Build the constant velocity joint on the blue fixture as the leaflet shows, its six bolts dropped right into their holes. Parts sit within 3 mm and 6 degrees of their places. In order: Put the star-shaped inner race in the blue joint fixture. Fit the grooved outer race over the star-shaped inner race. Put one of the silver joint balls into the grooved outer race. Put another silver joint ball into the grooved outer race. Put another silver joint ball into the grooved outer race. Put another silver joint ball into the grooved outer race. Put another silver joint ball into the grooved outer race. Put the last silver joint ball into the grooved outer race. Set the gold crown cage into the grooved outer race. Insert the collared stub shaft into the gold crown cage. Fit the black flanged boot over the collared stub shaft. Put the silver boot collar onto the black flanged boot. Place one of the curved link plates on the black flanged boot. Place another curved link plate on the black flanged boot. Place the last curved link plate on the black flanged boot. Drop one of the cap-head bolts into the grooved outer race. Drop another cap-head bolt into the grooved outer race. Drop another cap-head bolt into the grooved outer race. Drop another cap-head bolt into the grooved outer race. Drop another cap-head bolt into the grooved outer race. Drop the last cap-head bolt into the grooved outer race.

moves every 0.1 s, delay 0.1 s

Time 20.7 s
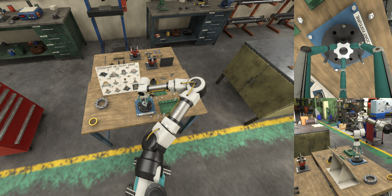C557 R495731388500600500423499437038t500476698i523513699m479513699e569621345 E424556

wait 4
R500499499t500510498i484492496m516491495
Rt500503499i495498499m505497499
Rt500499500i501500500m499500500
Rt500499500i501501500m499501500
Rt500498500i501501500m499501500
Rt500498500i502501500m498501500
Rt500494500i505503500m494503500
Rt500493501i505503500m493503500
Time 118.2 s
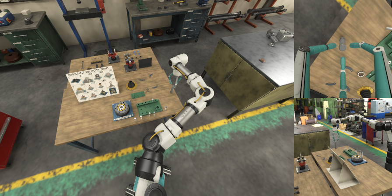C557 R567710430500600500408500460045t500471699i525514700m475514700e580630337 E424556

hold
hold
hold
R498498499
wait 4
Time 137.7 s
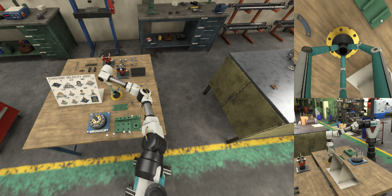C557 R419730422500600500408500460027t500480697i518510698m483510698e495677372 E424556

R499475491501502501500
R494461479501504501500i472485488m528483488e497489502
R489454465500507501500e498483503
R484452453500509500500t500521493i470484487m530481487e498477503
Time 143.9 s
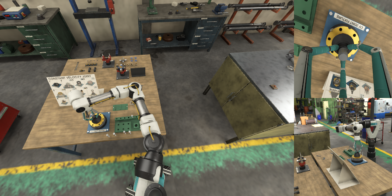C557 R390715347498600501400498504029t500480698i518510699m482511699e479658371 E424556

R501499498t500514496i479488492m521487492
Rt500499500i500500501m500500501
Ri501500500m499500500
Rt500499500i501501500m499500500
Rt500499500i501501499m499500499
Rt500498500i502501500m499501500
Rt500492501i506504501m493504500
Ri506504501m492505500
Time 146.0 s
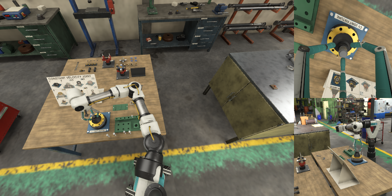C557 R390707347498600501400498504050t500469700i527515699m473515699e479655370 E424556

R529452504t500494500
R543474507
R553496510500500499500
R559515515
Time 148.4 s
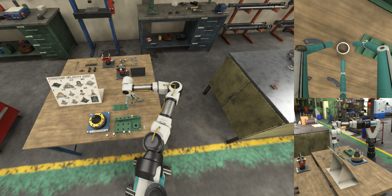C557 R462738397500600500400500504063t500462700i533519699m467519699e549653366 E424556

hold
R500502499
R500508499501501500500
R500513499
R500515499
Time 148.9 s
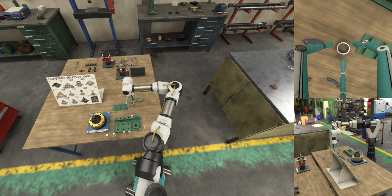C557 R462741398500600500400500505063t500462700i533519699m467519699e548653367 E424556

R501512499
R501507499
hold
hold
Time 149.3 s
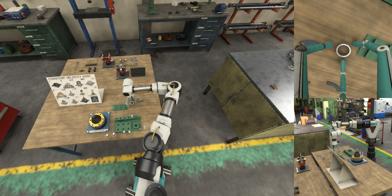C557 R462744398500600501400500505063t500462700i533519699m467519699e548653367 E424556

Rt500506500i496497501m504497501
Rt500511500i491495501m509495501
Rt500512500i490494500m510494500
Rt500505500i495497500m505497500
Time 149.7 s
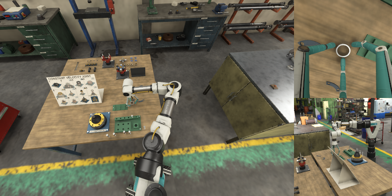C557 R462744398500600501400500505045t500473700i526515700m475514700e548653367 E424556

Rt500503500i495497500m504498500
Rt500511497i486492496m514492496
Rt500519494i477487492m524486491
Rt500519494i477487492m524486491
Rt500515496i480489493m520488493
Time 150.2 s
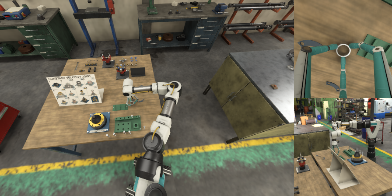C557 R462744398500600501400500505037t500477699i523513699m478513699e548653367 E424556

Rt500513497i481489494m519488494
Rt500512497i482490494m518489494
Ri483490494
Rt500512497i484491495m517490495
Rm517491495
Rt500511497
Rm516491495
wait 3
Rm517490495
R500499499
R500500499
hold
hold
R498489497
R494477494
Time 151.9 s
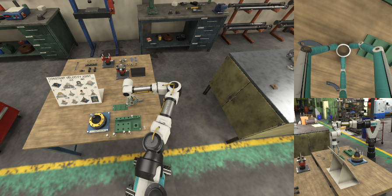C557 R462744398500600501400500505037t500476699i523513699m478513699e548653367 E424556

R482465486
R470458477
R458459468
R451462464
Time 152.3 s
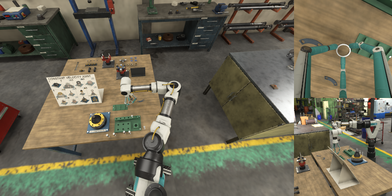C557 R456734393500600501400500505037t500476699i523513699m478513699e543653369 E424556

R448465461
R447467459
R446467459
R445467458
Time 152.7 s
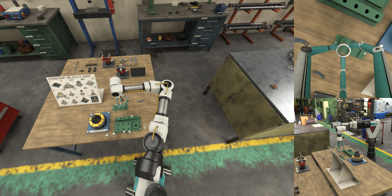C557 R439723382500600501400500505037t500476699i523513699m478513699e528655373 E424556

R445467459e441501508
R446467459i483492495m518491494e440498504
R446467459e440494501
R446467458
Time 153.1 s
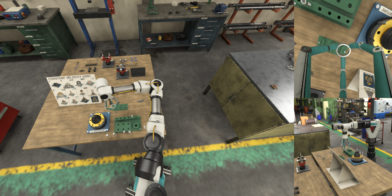C557 R421713369500600501400500505037t500477699i522513699m478513699e509655375 E424556

R446467459
R446468459
R447472460
R451479462
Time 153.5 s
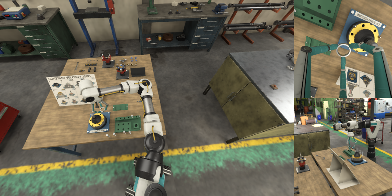C557 R404703356500600501400500505037t500477699i522513699m478513699e488653373 E424556

R462496470
R474513478
R486526488
R494530494
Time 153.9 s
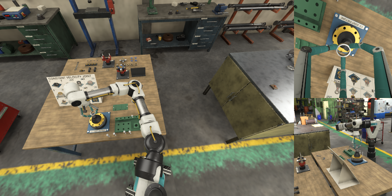C556 R391703348500600501400500505037t500477699i522513699m478513699e477653370 E424556

R499522498
hold
hold
R501500498
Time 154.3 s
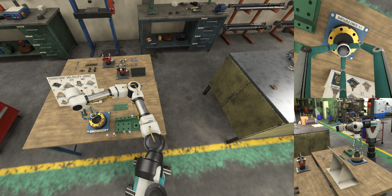C556 R390710347500600501400500505037t500477699i522513699m478513699e478656370 E424556

hold
hold
R501499499499500500500
R501501499
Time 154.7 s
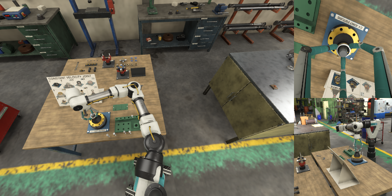C556 R390710347500600500400500505037t500477699i522513699m478513699e478656370 E424556

R501502499
R500504499
R500504499
R501505499
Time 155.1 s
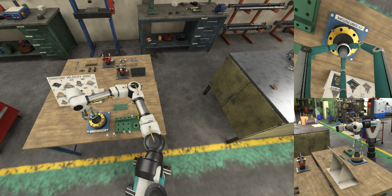C556 R390712347500600500400500505037t500477699i522513699m478513699e478656370 E424556

R501505499
R501505498
R501505498
R501505498
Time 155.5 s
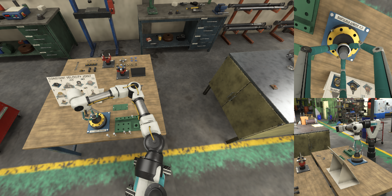C557 R390714347500600500400500505037t500477699i522513699m478513699e478657370 E424556

R501504499
hold
hold
hold
R500500499500500499500t500506499i491496498m509495498
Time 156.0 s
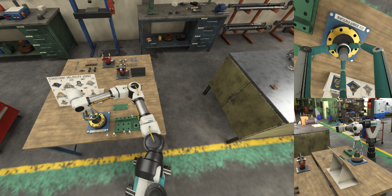C556 R390715347500600500400500505037t500476699i522513699m478513699e478658370 E424556

Rt500500501i500500501m500500501
Rt500499500i501500500m499500500
R501500498t500499500i501501500m499501500
Rt500498499i501501499m499501499
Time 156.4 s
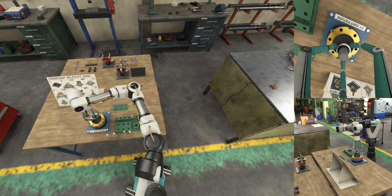C556 R390715347501600500400501505041t500474699i524514700m476514700e478658370 E424556

Rt500498500i502501500m498502500
Rt500492500i506504500m493504500
Rt500492500i505503500m494503500
Rt500494500
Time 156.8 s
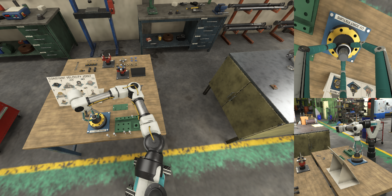C556 R390715347501600500400501505055t500467699i529517699m471517699e478658370 E424556

hold
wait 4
R501487499e500493500
R501475499
R502457500499502500500
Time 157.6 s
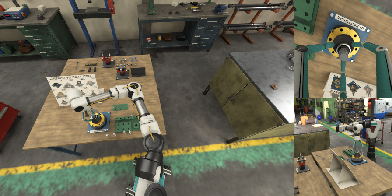C557 R390712347501600500400501505057t500465699i530517699m470518699e478656370 E424556

R504445502499505500500t500501500i499500500m501499500
R508437509499510500500t500504500i495497499m505497499e500478499
R514437517498514499500t500501500i499500500m501499500e508472501
R523452528498516499500e520477505
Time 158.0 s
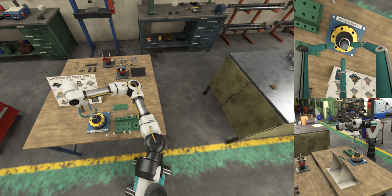C556 R392694350501600498401501514051t500468699i527516699m473516699e478649370 E424556

R532472537498517498500i502501501e531487509
R538496544498518498500
R543513546497519498500
R546524545497519498500
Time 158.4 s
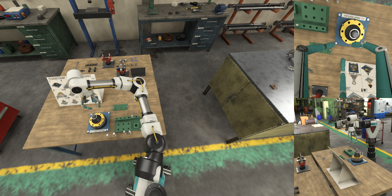C556 R403690363502600495406503533054t500466699i529517700m471517699e489647373 E424556

R550529542498519498500
R553531538498519498500
R555531534498519497500
R557531531498519497500
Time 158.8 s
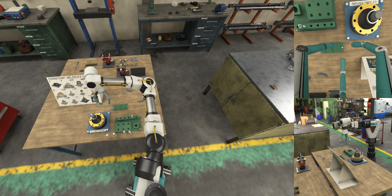C557 R419700375502600491415507552054t500466699i529517700m471517699e506652375 E424556

R559531529498519497500
R560531527498519497500
R561530525498520497500
R561530524498520497500
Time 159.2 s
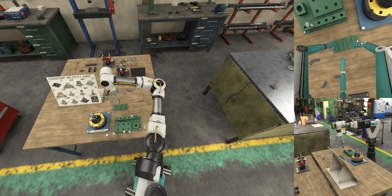C557 R438710384503599488428511569054t500466699i529517700m471517699e524655374 E424556

R561531523498519496500
R561531523498519496500
R561531523498519496500
R561530523498519496500e542501485
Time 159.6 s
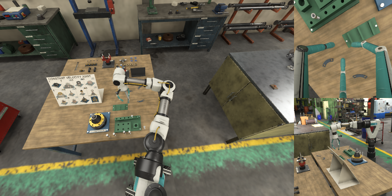C557 R457721392505599485445515582054t500466699i529517700m471517699e541655370 E424556

R561531523499519496500e538501485
R560531523499519496500e533503486
R556531521499518496500e528501487
R544529516499514496500e518499491
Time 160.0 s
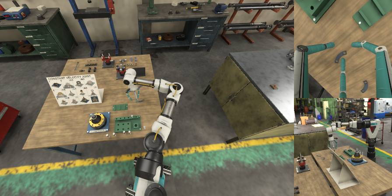C557 R476731399505598482464519592054t500466699i529517700m471517699e552656365 E424556

R531526511499510497500
R516517505
hold
hold
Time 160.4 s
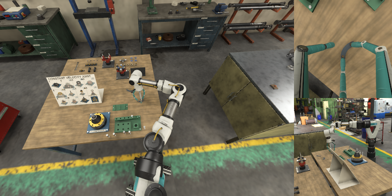C557 R484738402506598480473521594054t500466699i529517700m471517699e555655363 E424556

R502499499
R501499499
hold
R501500498
R501502497
R502504497500501500500
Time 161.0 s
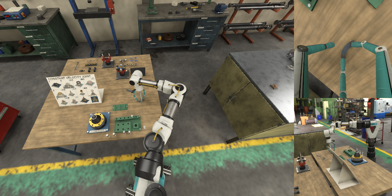C557 R484739402506598480473521594054t500466699i529517700m471517699e555655363 E424556

R502505497
R502505497
R502506497500501501500
R502506498
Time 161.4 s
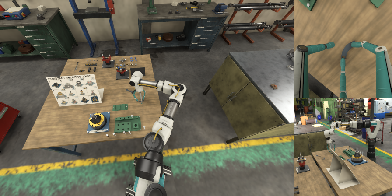C557 R485741402506598480474521594054t500466699i529517700m471517699e556655363 E424556

R502506498
R501506498
R500506498
R501498499
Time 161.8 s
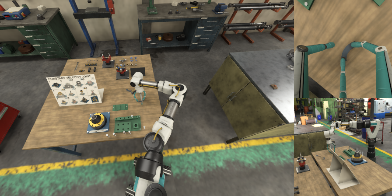C557 R485743402505598480474521594054t500466699i529516699m471516699e556655363 E424556

hold
R501498499i501501500
hold
hold
